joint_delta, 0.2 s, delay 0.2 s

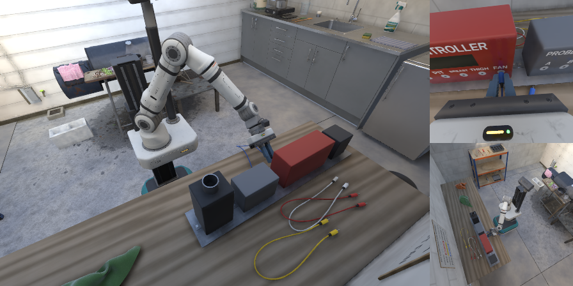R joints -47 27 111 93 -35 -59, 567 363 963, 78 0 -62, 0 -100 0, 11. Torso joints 441. Base. Camera 940 -99 1596, -64 34 -69, 50 86 -4

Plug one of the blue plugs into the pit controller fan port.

R505505494487499508489 B500500500
